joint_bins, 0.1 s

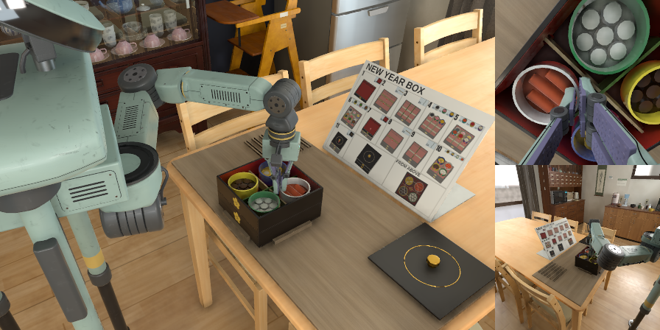R joints -82 101 79 125 75 93 78, 588 116 817, 0 0 -100, -84 54 0, 3. Torso joints 543. Base. Camera 241 -670 1523, 25 76 -60, 94 -34 -3

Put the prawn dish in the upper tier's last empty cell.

128 128 128 128 128 128 128 39 128 128 128 128
